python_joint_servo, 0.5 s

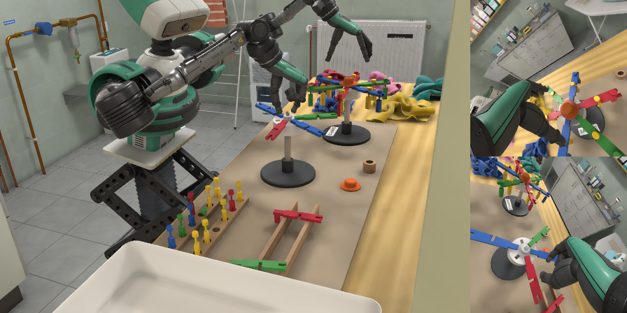R joints 119 51 -81 106 99 -78 17, 498 -116 236, -7 -5 -100, 75 65 -9, 12, tips 15 28 125, 15 66 125, 7 43 74, -10 41 66, -21 39 59. L joints 117 59 -76 100 75 -92 48, 562 274 266, 0 -1 -100, -98 -18 0, 96, tips 15 12 123, 21 -106 124, 4 -106 125, -13 -107 122, -28 -104 102. Torso joints 193. Base. Camera 851 -1135 640, -40 80 -44, 91 42 -7
right.servo_j([2.079, 0.897, -1.413, 1.845, 1.731, -1.368, 0.296])
right.gripper.move(0.012)
right.move_thumb(0.015, 0.028, 0.125)
right.move_index(0.015, 0.066, 0.125)
right.move_middle(0.007, 0.043, 0.074)
right.move_ring(-0.010, 0.041, 0.066)
right.move_little(-0.021, 0.039, 0.059)
left.servo_j([2.049, 1.035, -1.332, 1.742, 1.307, -1.601, 0.836])
left.gripper.move(0.096)
left.move_thumb(0.015, 0.012, 0.123)
left.move_index(0.021, -0.106, 0.124)
left.move_middle(0.004, -0.106, 0.125)
left.move_ring(-0.013, -0.107, 0.122)
left.move_little(-0.028, -0.104, 0.102)
torso.move(0.193)
base.move(0.000, 0.000, 0.000)

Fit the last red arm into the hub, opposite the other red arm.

right.servo_j([2.169, 0.963, -1.495, 1.917, 1.567, -1.442, 0.626])
right.move_index(0.015, 0.065, 0.125)
right.move_middle(0.006, 0.043, 0.073)
left.servo_j([2.050, 1.034, -1.331, 1.740, 1.307, -1.603, 0.836])
torso.move(0.192)
